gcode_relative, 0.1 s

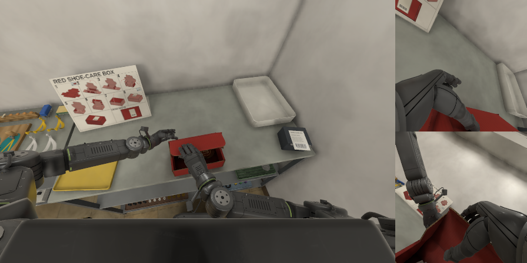R 344 46 205, 61 35 -71, 62 35 70, 70, tips 13 -2 104, 17 81 105, 3 80 105, -10 81 102, -23 80 90. L 502 113 124, 17 -96 -22, -79 -27 55, 81, tips 13 6 104, 18 -88 105, 3 -90 105, -10 -90 102, -23 -87 86. Base. Head 0 56. Camera 124 1 713, 56 0 -83, 0 -100 0

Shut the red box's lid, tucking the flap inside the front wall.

T1 G91 G1 X-0.9 Y-0.9 Z-5.4 A0.0 B0.0 C0.5 S70.2
T2 G91 G1 X-2.6 Y0.5 Z0.5 A-0.3 B0.8 C0.8 S80.6
